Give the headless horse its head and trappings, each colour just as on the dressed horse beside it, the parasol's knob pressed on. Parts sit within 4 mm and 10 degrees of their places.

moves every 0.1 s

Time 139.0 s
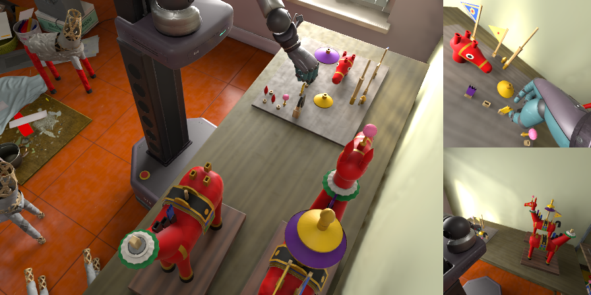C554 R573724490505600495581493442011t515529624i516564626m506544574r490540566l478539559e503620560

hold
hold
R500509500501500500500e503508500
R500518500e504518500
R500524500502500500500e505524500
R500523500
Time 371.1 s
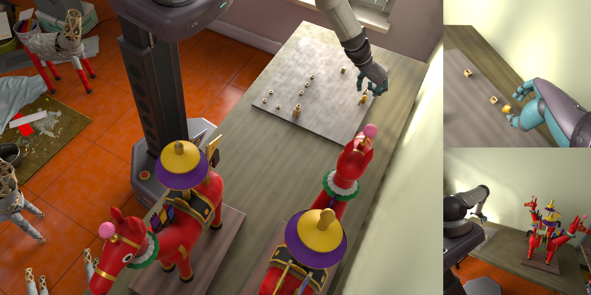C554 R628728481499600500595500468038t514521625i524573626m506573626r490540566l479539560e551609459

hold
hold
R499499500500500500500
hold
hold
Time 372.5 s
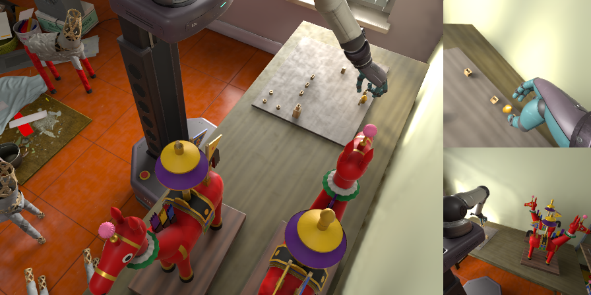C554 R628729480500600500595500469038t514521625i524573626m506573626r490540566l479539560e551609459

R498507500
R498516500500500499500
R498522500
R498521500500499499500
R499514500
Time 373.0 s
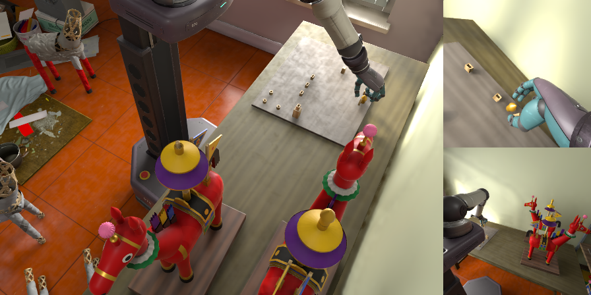C554 R628735480500600500595500469038t514521625i524573626m506573626r490540566l479539560e551614460

hold
hold
R498500500
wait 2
Rt501506500i500494500m500494500
hold
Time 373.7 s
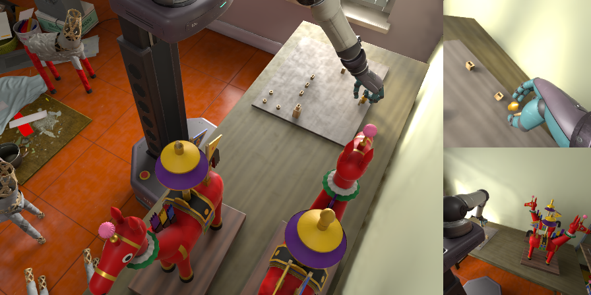C554 R628737481500600500595500469036t515522625i524572626m506572626r490540566l479539560e551616460

Ri500494500m500494500
Rt500505500i500494500m500494500
Rt500504500i500494500m500494500
Rt500505500i500494500m500494500
Rt500504500i499494500m500494500
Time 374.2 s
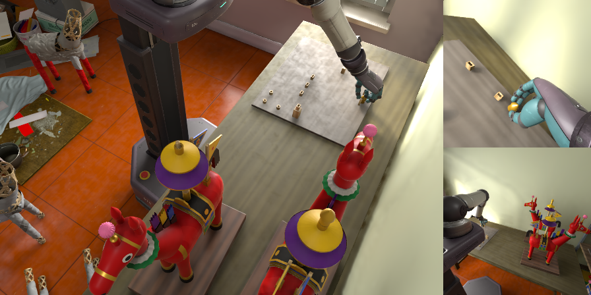C554 R628737481500600500595500469019t515529625i524562626m506563626r490540566l479539560e551616460

Rt499500500i499494500m500494500
Rt500504499i499498499m500498499r500500499l500500499
Rt500505498r500500498l500500498
Rr500500497l500500497
hold
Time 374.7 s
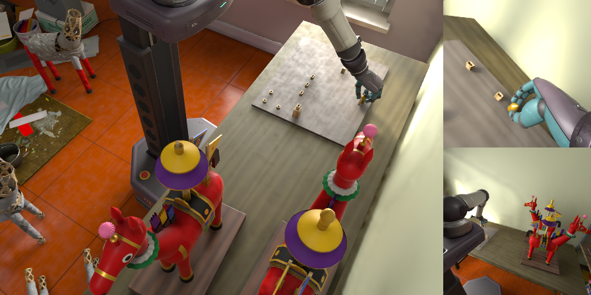C554 R628737481500600500595500469016t515530624i524560626m507561626r490540564l479539558e551616460

Rr500501498
hold
hold
R499490500
R499480500
R499471499
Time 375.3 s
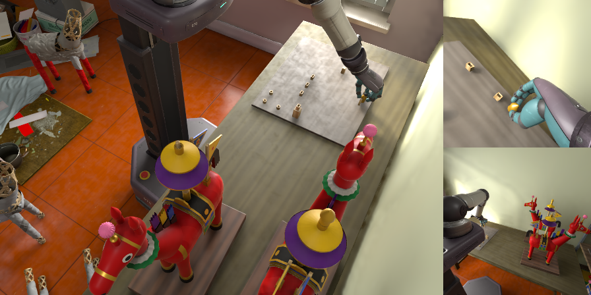C554 R628735481501600500595499469016t515530624i524561626m507561626r490541562l479539557e551614460

R498467499
R493460495500501500500
R487452490500502500500
R478446481500504500500
R470443474500506500500
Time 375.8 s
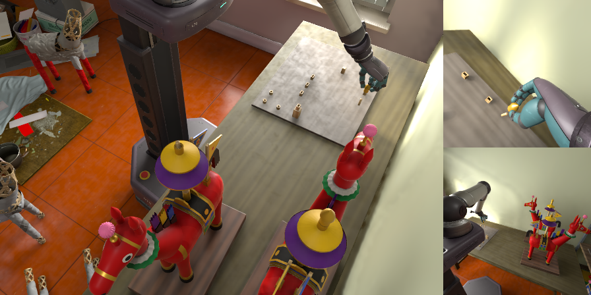C554 R626721479501600500595499468016t515530624i524561626m507561626r490541562l479539557e549599455

R464445467500507500500
R460446464500508500500
R457449462500509501500
R456451461500509501500
R455453460500509501500m499497498r499500499l500501499
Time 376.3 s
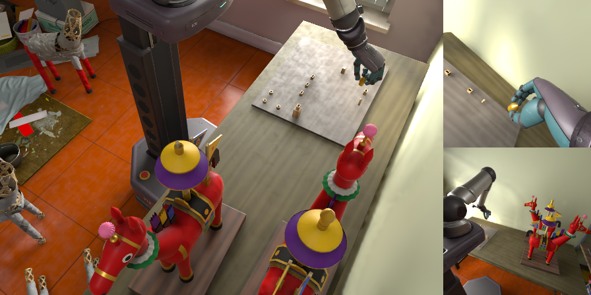C554 R611698464501600500590499457016t515530624i524561626m507561626r490541562l479539557e538576444

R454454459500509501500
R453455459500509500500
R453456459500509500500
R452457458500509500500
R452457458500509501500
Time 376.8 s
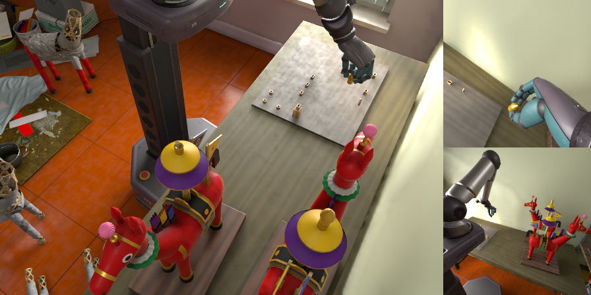C554 R593680448501600500585499447016t515530624i524560625m506561625r490541561l478540556e521556438

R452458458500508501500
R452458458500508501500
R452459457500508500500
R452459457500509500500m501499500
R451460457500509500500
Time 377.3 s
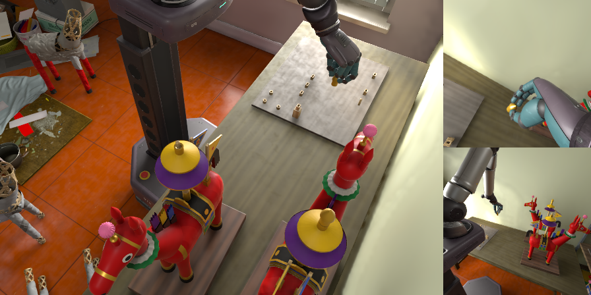C554 R574664431501600500578499437012t515533623i523559625m506559624r490541561l478540556e500539441

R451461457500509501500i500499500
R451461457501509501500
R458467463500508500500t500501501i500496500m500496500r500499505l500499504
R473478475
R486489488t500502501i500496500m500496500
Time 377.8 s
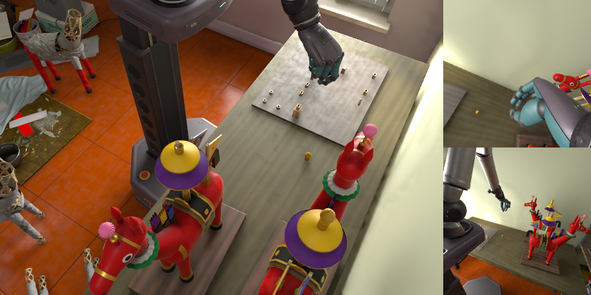C554 R557650416501600500570499429007t515534624i523556625m507556625r490540565l478539559e484529452

Rt500504500i500496500m500496500
Rt500504500i500496500m500496500l501500500
Rt500504500i500496500m500496500
Rt499500500i500501500m500502500
R491493500t500486500i500516500m500517500
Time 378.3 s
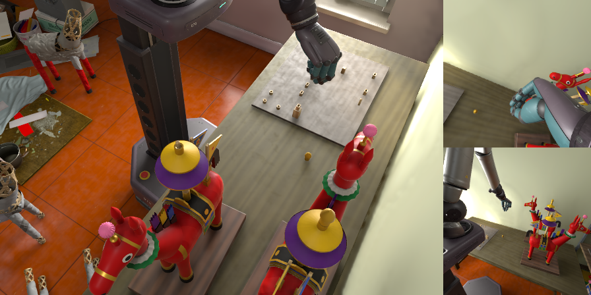C554 R556649414500600500570499428000t515539624i523551625m507552625r490540566l479539560e483528453

R481484499t500482500i501521500m500520500
R465482490i500517500m500517500
R453486478500499499500i500509500
R453500464
R461513453500498500500e502505485
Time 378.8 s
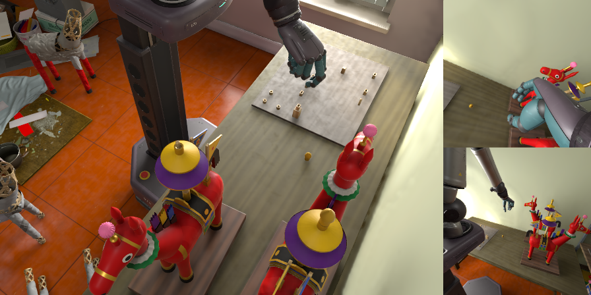C554 R544644409501600499570499429037t515521624i524572626m507573625r490540566l479539560e476525459

R477527447500497500500e528513473
R493538445500496500500e546522463
R510546449499496500500e558530458
R523552458499495500500e563538458
R533556473499494500500e567543466
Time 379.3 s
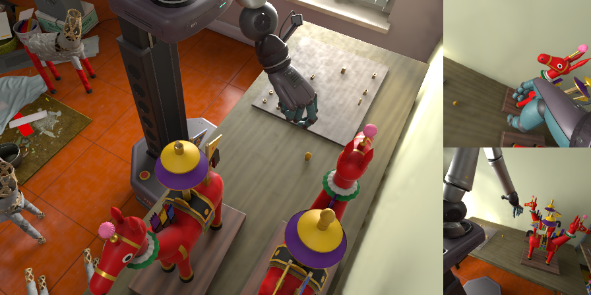C554 R542659389501600501574500432038t515521624i524573626m507573625r490540566l479539560e491534445

R539558490499493500500
R541558507499492500500
R540557522499490500500
R537556533499489500500
R532555541499488500500
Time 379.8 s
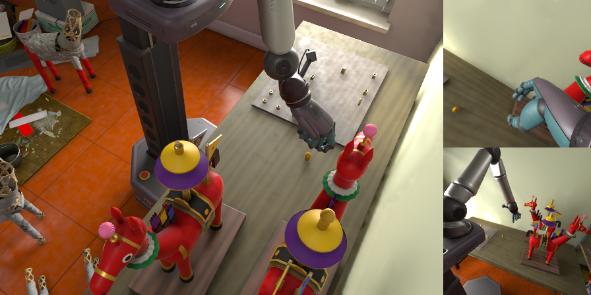C554 R557682391501600500581500441038t515521624i524573626m507573625r490540566l479539560e516551439

R527555546499487500500
R522556548499487500500e550547518
R517557547500486500500e545550517
R513560545500485500500
R510563540500485500500
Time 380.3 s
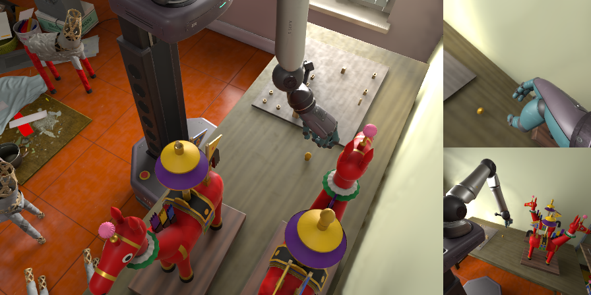C554 R567705409500600500591500458038t515521624i524573626m507573625r490540566l479539560e536570445

R507565534500486500500
R504562525500489500500
R501555516500493499500
R499540509500496499500
R499524504
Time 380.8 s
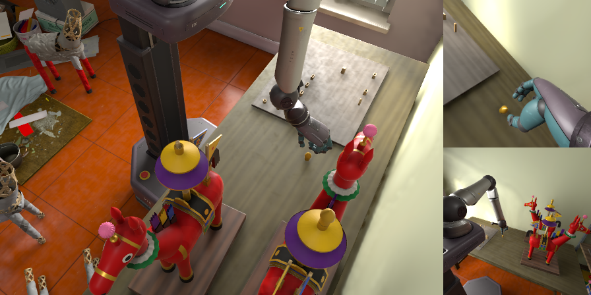C554 R569728419500600500596500471038t515521624i524573626m507573625r490540566l479539560e545592446

R499510501
hold
hold
hold
R499511500
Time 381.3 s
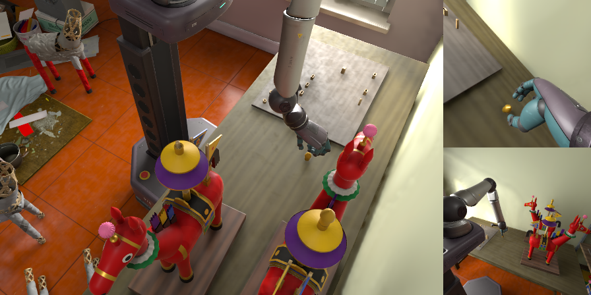C554 R569731419500600500596500471038t515521624i524573626m507573625r490540566l479539560e545595446

R499522500e504523501
R499529500
R499528500
R499519500
hold
